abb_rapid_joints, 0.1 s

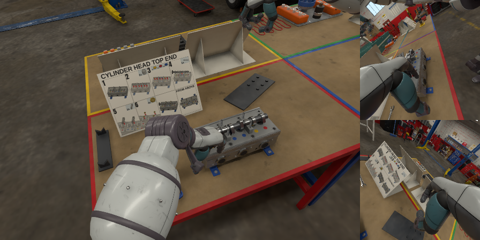R joints 152 51 -87 92 90 -82 31, 796 -258 365, 0 0 -100, 98 20 0, 13, tips 24 35 134, 26 82 135, 9 55 92. L joints 150 64 -103 120 125 -62 -36, 581 174 154, -1 0 -100, -7 100 0, 60, tips 21 -3 153, 21 -112 155, 9 -54 93. Torso joints 321. Base. Camera 309 426 752, 58 -35 -73, -60 -80 -9
T_ROB_R: MoveAbsJ [151.8,51.0,-87.0,91.7,89.6,-82.2,31.0], vmax, fine, tool0;
T_ROB_R: g_MoveTo 13.2;
T_ROB_R: Set_thumb [23.5,34.6,133.5];
T_ROB_R: Set_index [25.9,82.0,135.5];
T_ROB_R: Set_middle [8.5,54.5,92.4];
T_ROB_L: MoveAbsJ [149.6,64.4,-103.2,119.5,125.3,-62.4,-36.0], vmax, fine, tool0;
T_ROB_L: g_MoveTo 60.1;
T_ROB_L: Set_thumb [20.8,-2.8,153.4];
T_ROB_L: Set_index [20.9,-112.4,155.1];
T_ROB_L: Set_middle [9.0,-54.2,92.7];
Set_torso [321.2];
Set_base [0.0,0.0,0.0];

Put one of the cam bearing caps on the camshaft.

T_ROB_R: g_MoveTo 13.3;
T_ROB_R: Set_thumb [23.6,34.2,133.5];
T_ROB_R: Set_index [25.5,82.7,135.4];
T_ROB_R: Set_middle [8.5,54.7,92.0];
T_ROB_L: MoveAbsJ [150.6,67.5,-104.3,121.8,119.5,-59.6,-26.9], vmax, fine, tool0;
T_ROB_L: g_MoveTo 59.8;
T_ROB_L: Set_thumb [20.9,-2.7,153.3];
T_ROB_L: Set_index [20.9,-112.7,155.0];
T_ROB_L: Set_middle [8.9,-54.2,92.8];
Set_base [0.1,0.0,0.0];
